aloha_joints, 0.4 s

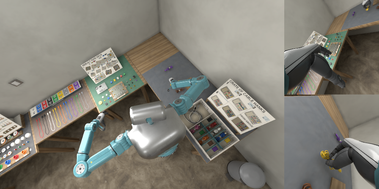R joints 56 74 -96 108 12 -54 79, 403 -449 52, -5 -28 -96, 98 -18 0, 1, tips 15 35 124, 16 59 125, 7 44 65. L joints 44 107 -45 133 99 -41 -4, 348 345 308, 0 0 -100, -83 56 0, 96, tips 15 12 123, 21 -106 124, 4 -106 125. Torso joints 374. Base. Camera -141 0 1450, 41 -5 -91, -49 -85 -17
[0.766, 1.862, -0.778, 2.329, 1.726, -0.719, -0.064, 1.00, 0.015, 0.012, 0.123, 0.021, -0.106, 0.124, 0.004, -0.106, 0.125, 0.982, 1.287, -1.681, 1.886, 0.214, -0.949, 1.387, 0.02, 0.015, 0.035, 0.124, 0.016, 0.059, 0.125, 0.007, 0.044, 0.065, 0.374, 0.000, 0.000, 0.000]

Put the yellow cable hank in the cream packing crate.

[0.766, 1.862, -0.778, 2.328, 1.726, -0.719, -0.064, 1.00, 0.015, 0.012, 0.123, 0.021, -0.106, 0.124, 0.004, -0.106, 0.125, 1.091, 1.401, -1.586, 2.150, 0.390, -1.142, 1.244, 0.00, 0.016, 0.045, 0.121, 0.017, 0.050, 0.122, 0.007, 0.044, 0.063, 0.374, 0.000, 0.000, 0.000]
